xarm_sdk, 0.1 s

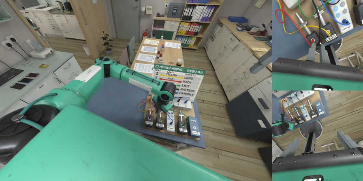R 437 -247 588, 0 0 -100, 0 -100 0, 110. L 426 6 185, -3 3 -100, -49 -87 -1, 13. Base. Head 24 52. Camera 124 29 745, 56 25 -79, 41 -91 0
right.set_servo_cartesian([437.4, -246.9, 587.6, -179.9, 0.2, 0.0])
right.set_gripper_position(850)
left.set_servo_cartesian([425.9, 5.9, 184.9, -179.5, 2.3, -29.5])
left.set_gripper_position(97)
base.move(0.0, 0.0, 0.0)
head.move(24.1, 52.0)

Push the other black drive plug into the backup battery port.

right.set_servo_cartesian([437.5, -246.8, 587.5, -180.0, 0.2, 0.0])
left.set_servo_cartesian([432.1, -43.6, 193.1, -179.5, -6.9, -29.0])
left.set_gripper_position(0)
head.move(24.0, 52.0)
